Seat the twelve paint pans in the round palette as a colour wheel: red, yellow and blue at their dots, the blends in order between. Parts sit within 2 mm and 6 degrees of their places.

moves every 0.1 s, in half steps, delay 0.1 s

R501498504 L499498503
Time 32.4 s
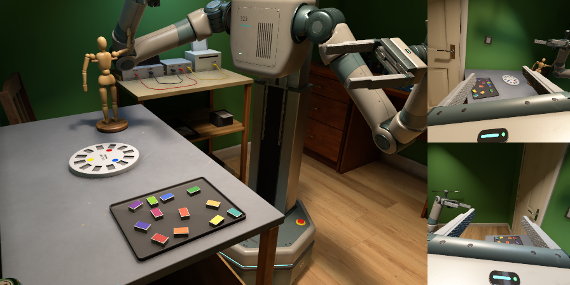C525 R469507497544511411411510457128e407566599 L572541440401507489487463592128e649606494

R501496512
R503490525501498502500
R504482548504496502500
R507474573505494504500
R511466597507494503500
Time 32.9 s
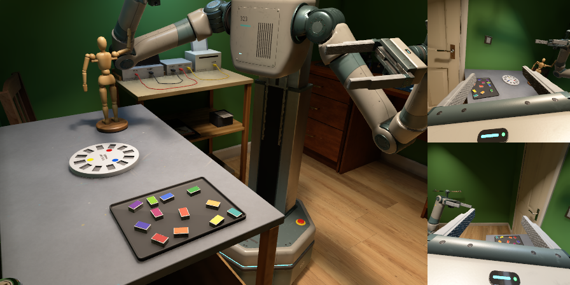C525 R470506499545512411411510456128e407565601 L572541440401507489487463592128e649606494

R514460612508492504500
R516456621509492506500
R516456621509490506500
R515460613509490506500
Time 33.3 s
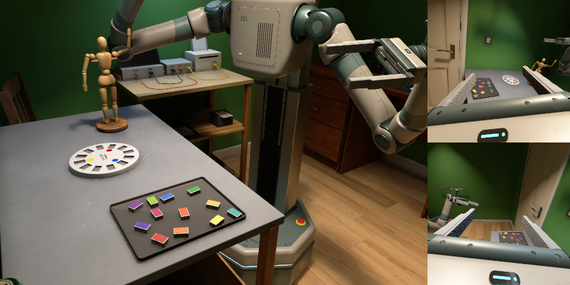C525 R471501515548516414412510453128e402557610 L572541440401507489487463592128e649606494

R513466600508492504500
R510472581507494503500
R508480560504494502500
R506486540
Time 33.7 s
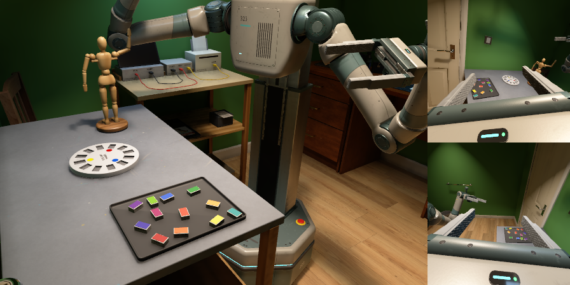C525 R473495531551521416414510450128e400548620 L572541440401507489487463592128e648606494

hold
hold
hold
hold
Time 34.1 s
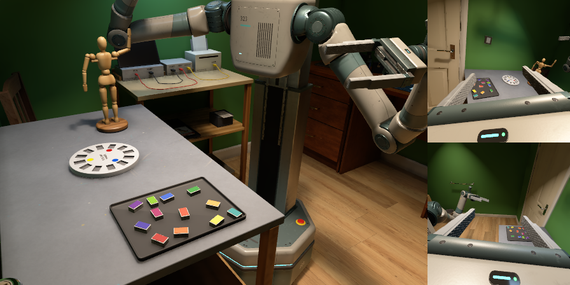C525 R474494536552522418415510449128e399547623 L572541440401507489487463592128e649606494

hold
hold
R501496504
hold
hold
R502498503
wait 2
B501501500
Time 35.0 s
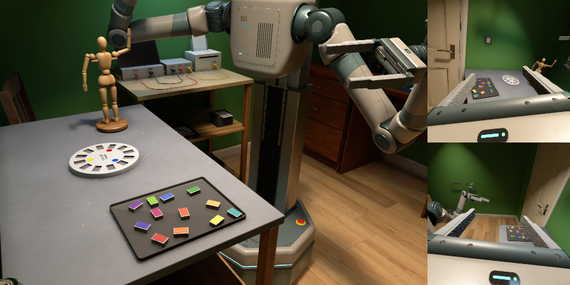C525 R474493536552522418415510449128e399546623 L572541440401507489487463592128e649606494

B509506502
B520514506
B529521508
B527520507
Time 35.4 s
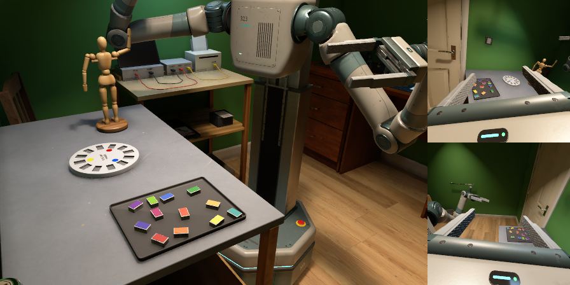C525 R474493533553522418415509448128e399546617 L573540438401507488486464592128e649606490

B517512504
hold
hold
hold
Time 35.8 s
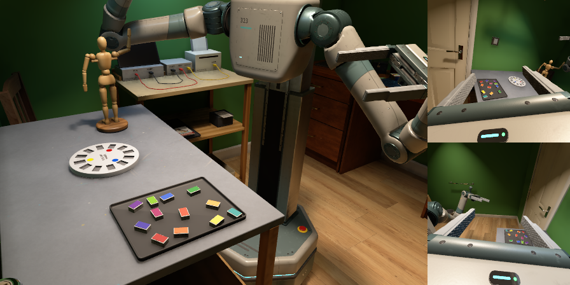C525 R474494518554523419416510447128e397546605 L574542424401507487485463592128e649606482

hold
hold
hold
R502498503
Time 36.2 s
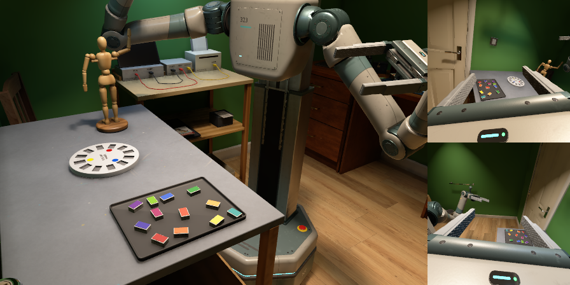C525 R474493521554522419416510447128e398546606 L574541427401507487485463592128e649606482

hold
hold
hold
hold
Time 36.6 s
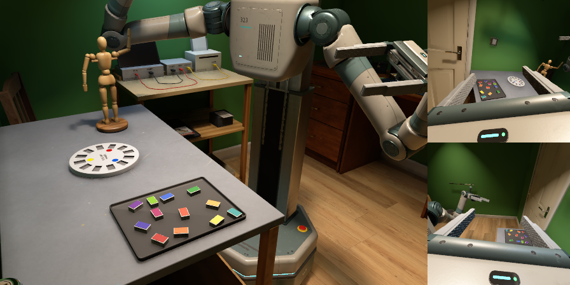C525 R474493521554522419416510447128e397546606 L574540427401507487485463592128e649606482

L501498502
hold
L497500502499500498460
L483508500497498492460
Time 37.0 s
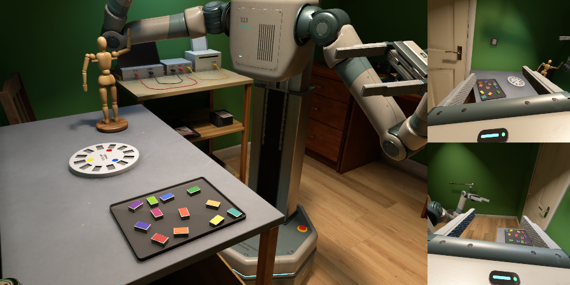C525 R474493521554522419416510447128e397546606 L574541427401507487485463592128e649606482

L462522495494498487460
L434538490491496477460
L411552484488496469460
L393564479487494463486
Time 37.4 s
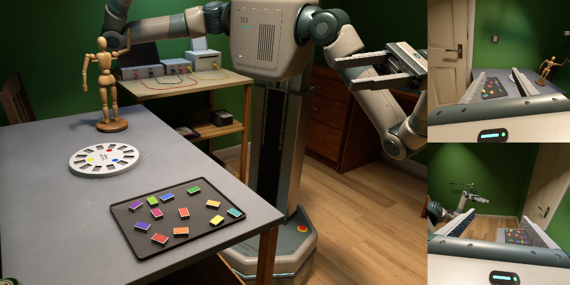C525 R474493521554522419416510447128e397546606 L569543426402512485482466592056e650605481

L385572478485494461500
L379578477485496461500
L379578477487496463500e473464433
L379580477488498465500e459468431
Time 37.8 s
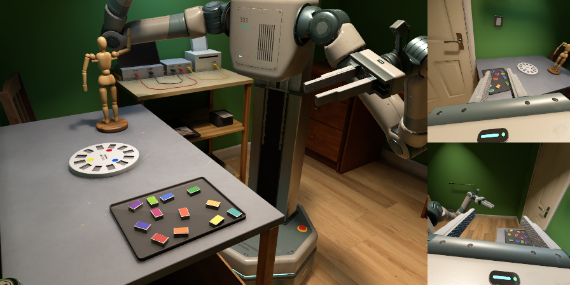C525 R474493521554522419416510447128e397546606 L551554422407531481474478594042e650600474

L381582476490498468500e445476431
L382582477491500470500e430484434
L382584477493500473500
L384586476495500475500
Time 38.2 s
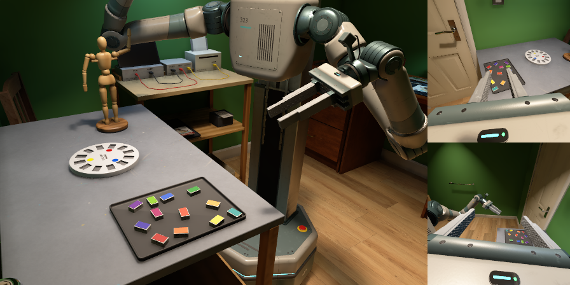C525 R474493521554522419416510447128e397546606 L532567418414546479470488595042e642596463

L384588476494500477500
L386590477495500479500
L386590477496500481500
L389594477497500485500
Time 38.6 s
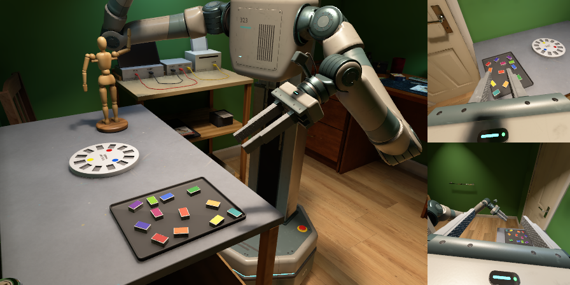C525 R474493521554522419416510447128e397546606 L514581414420556478470495595042e628597456

L390596479498500487500
L396602480498500490500
L401600481499500491500e407532513
L415596483498500494500e420530519
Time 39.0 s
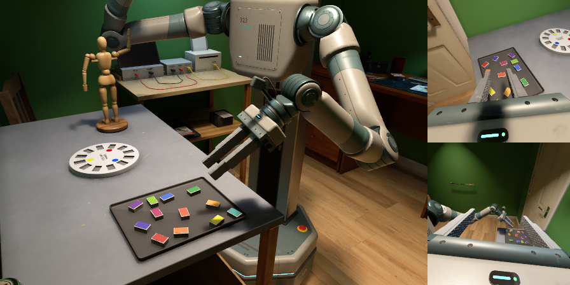C525 R474493521554522419416510447128e397546606 L497596410425562477470498595042e612601455

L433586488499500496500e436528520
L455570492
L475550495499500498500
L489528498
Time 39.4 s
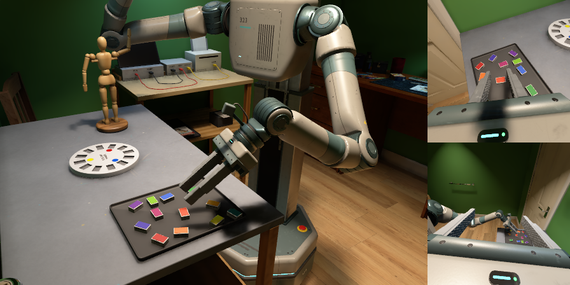C525 R474493521554522419416510447128e397546606 L485610408427564477470500595042e602605458

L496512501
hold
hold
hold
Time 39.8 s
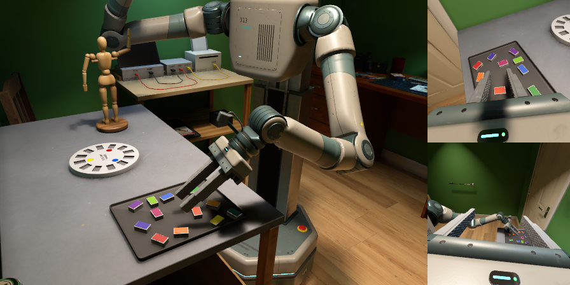C525 R474493521554522419416510447128e397546606 L483614407427565477470500595042e601606459

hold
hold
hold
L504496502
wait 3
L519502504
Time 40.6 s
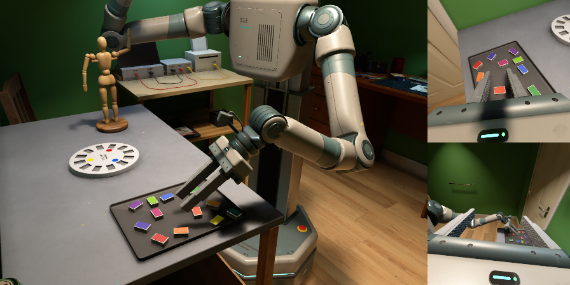C525 R474493521554522419416510447128e397546606 L483614407427565477470500595042e601606459

L533506506
L545508508501502497500
L542508508
L531516506
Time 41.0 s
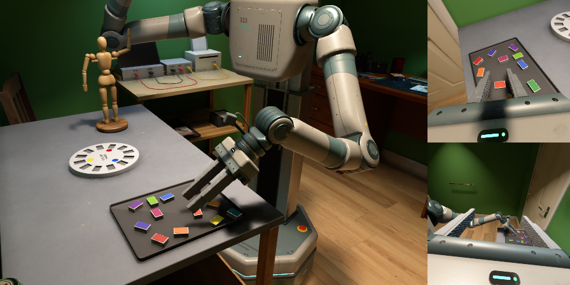C525 R474493521554522419416510447128e397546606 L488615408428565477470500595042e605607459

L518526505
L507526503
L503522501
L501514502
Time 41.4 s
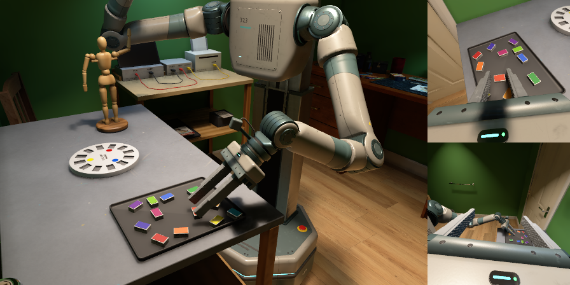C525 R474493521554522419416510447128e397546606 L490619409428566478471500596042e608607460

hold
hold
L501498502500500500483
hold
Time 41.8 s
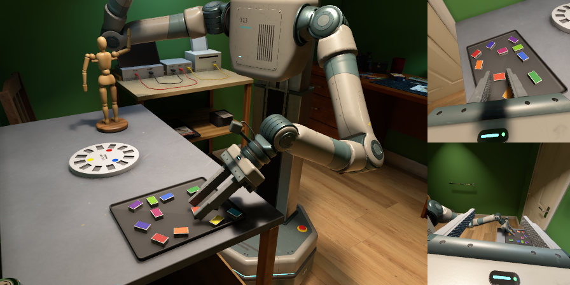C525 R474493521554522419416510447128e397546606 L491620409428566478471500596042e609608461

hold
hold
hold
L501498502500500500493
L501498502500500500504
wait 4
L503480501
L499462503
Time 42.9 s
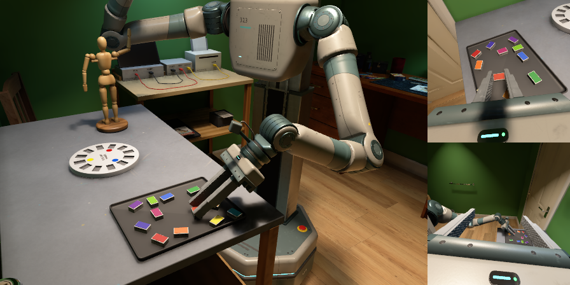C525 R474493521554522419416510447128e397546606 L490620409428566478471500596031e609608461

L489446512
L473442528500496500500
L449448553500494500500
L426456573500490500500e415518515
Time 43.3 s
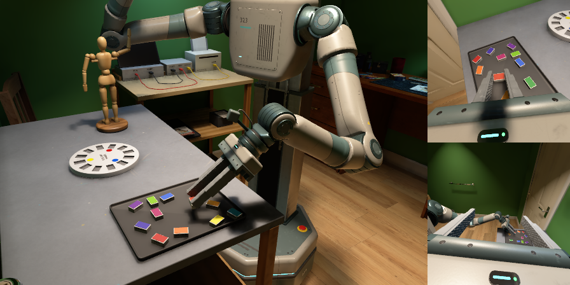C525 R474493521554522419416510447128e397546606 L488613411428566477470500595031e607606459

L412466588498490501500e399526526
L405474595498488501500
L403482599500490500500
L401486600501490502500
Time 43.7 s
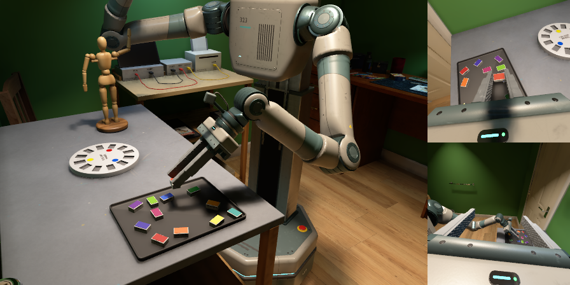C525 R474493521554522419416510447128e397546606 L475608424430566473465501594031e593609462

L401488600501490502500
L401494600500490500500
L401496600500490500500
L401494600500492500500e416472498
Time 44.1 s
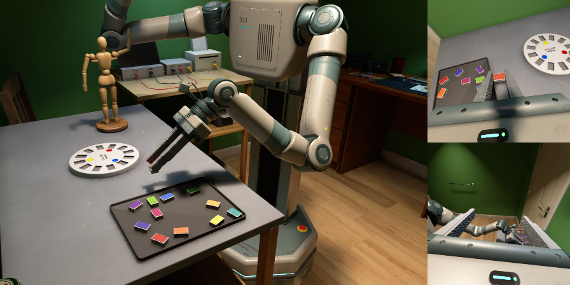C525 R474493521554522419416510447128e397546606 L459607440431566469459500591031e575613469

L403496602500492500500e432430445
L403496599498494501500e436396408
L406502597501494502500e422384413
L408504595501494502500e408388437
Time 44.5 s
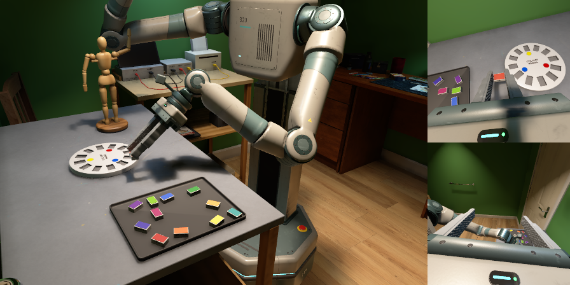C525 R474493521554522419416510447128e397546606 L442606456432565465455501589031e562605465

L406504597e394396466
L405504598502496499500e386408494
L405506598e383420518
L405508598502496499500e384432537
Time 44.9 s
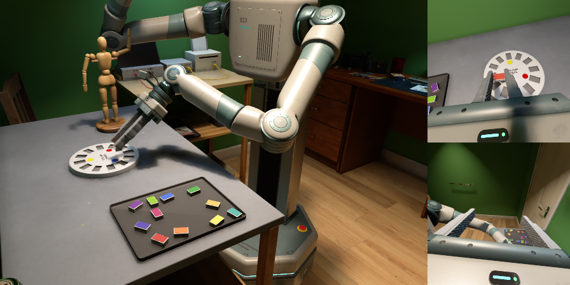C525 R474493521554522419416510447128e397546606 L427607471433565464452500588031e547589458

L410512594e393444550
L415516588e403456557
L433522571e424468552
L450528554e445478540
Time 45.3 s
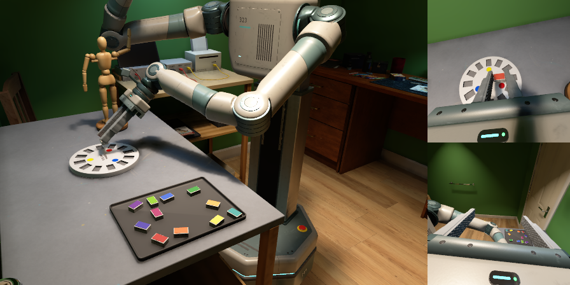C525 R474493521554522419416510447128e397546606 L412610486434566463451500587031e529579465

L471526532e468486524
L487524516e485494513
L497514507e493498505
hold
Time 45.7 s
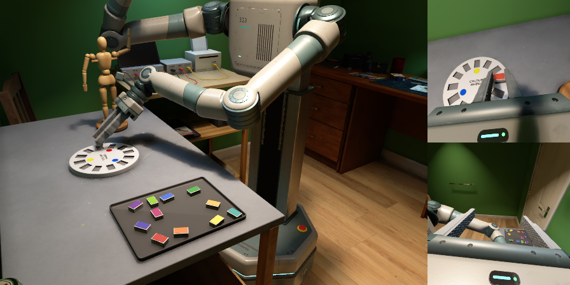C525 R474493521554522419416510447128e397546606 L407614491434566463451500587031e522577470

hold
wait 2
L504500499
L506504501
L506508501e498498501
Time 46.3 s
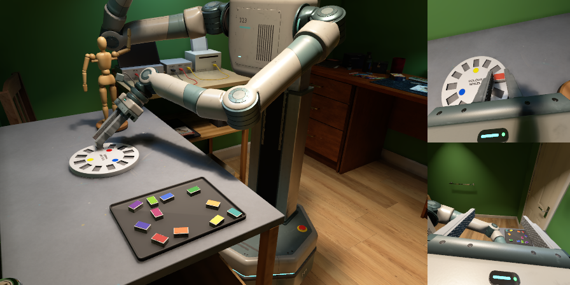C525 R474493521554522419416510447128e397546606 L407615491434566463451500587031e522577470

L506512501e498498501
L503512501e498496501
L503512501e498498501
L503510501e497498502
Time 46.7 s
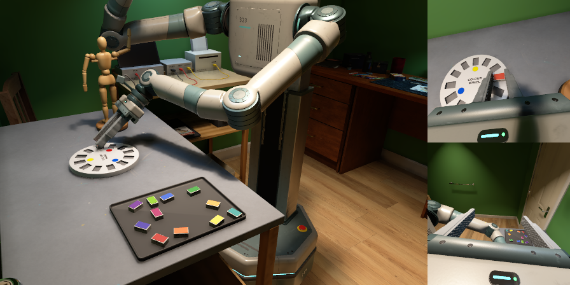C525 R474493521554522419416510447128e397546606 L407617491434566463451500587031e523576469

hold
hold
hold
L503498501500500500513
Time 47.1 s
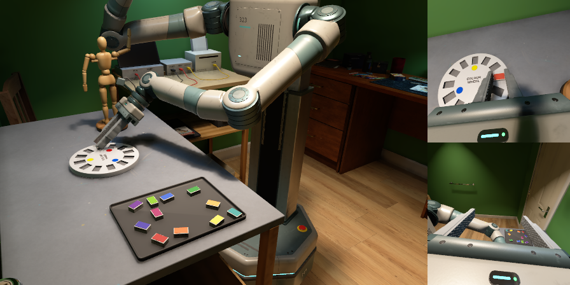C525 R474493521554522419416510447128e397546606 L407618491434566463451500587031e523576469

hold
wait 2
L503496501
L503480501e490476492
L505462497e486452480
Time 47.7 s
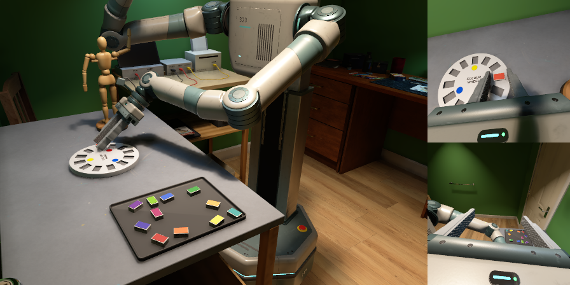C525 R474493521554522419416510447128e397546606 L407618491434566463451500587044e522576469

L516448484500498500500e488424462
L533448467501494497500e502422450
L559454442502492496500e527440437
L581466420504488495500e553462429
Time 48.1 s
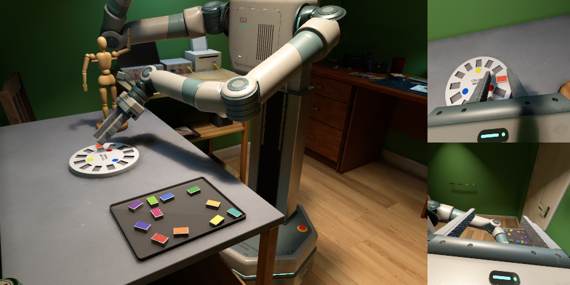C525 R474493521554522419416510447128e397546606 L409612489435566462450500587044e521567464

L594474403505488494500
L599482397504488492486
L601486396504488492500
L602492395503488493500
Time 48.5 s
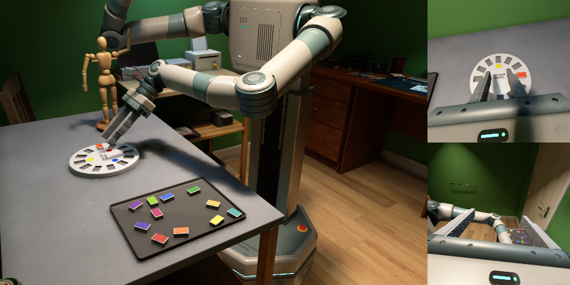C525 R474493521554522419416510447128e397546606 L421608476439568460445500584030e531562453

L602494395504490495500e599484432
L604496394504490495500
L604498394502492496500
L604500397502492496500
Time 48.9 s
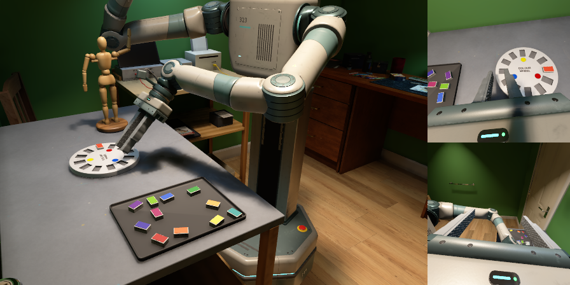C525 R474493521554522419416510447128e397546606 L437607459444571458440500580030e547560442

L602504395502492496500
L602508395e617488458
L601512396503494498500e617484462
L599514400
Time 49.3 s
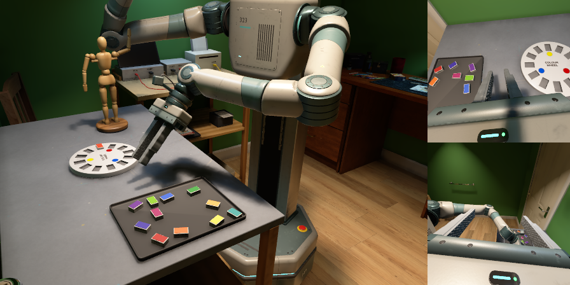C525 R474493521554522419416510447128e397546606 L453607443447573457437500578030e565559434

L589520411502496499500
L577524425
L554526445
L537526465
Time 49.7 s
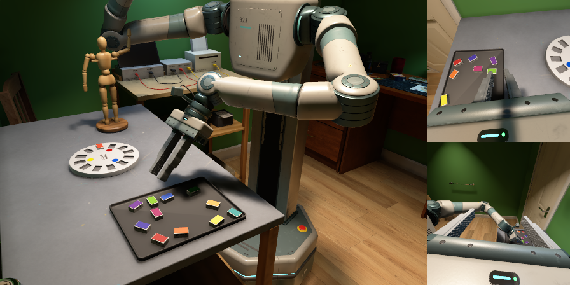C525 R474493521554522419416510447128e397546606 L467611428448574457436500577030e582557429

L520520484
hold
hold
hold
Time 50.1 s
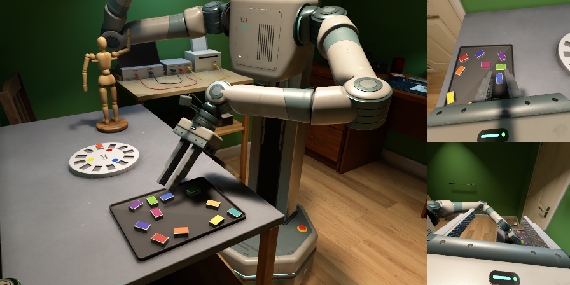C525 R474493521554522419416510447128e397546606 L472614423448574456436500576030e588559429

hold
L502510499
L501520497
L502528499500502500500
L502530499
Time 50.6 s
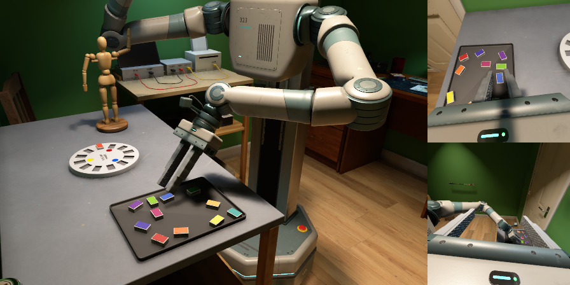C525 R474493521554522419416510447128e397546606 L472616423448574456435500576030e588559429

L503524501e499508503
L503518501500500500500
hold
L501504502
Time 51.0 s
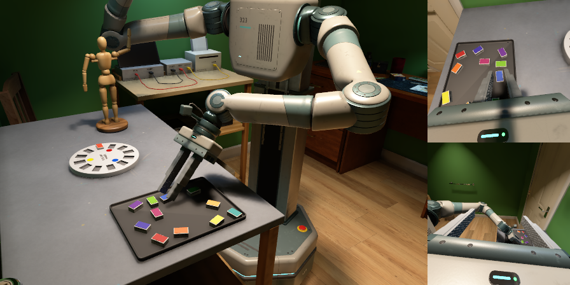C525 R474493521554522419416510447128e397546606 L472620423448574457436500577030e588561430

hold
L501500502500500500483
hold
hold
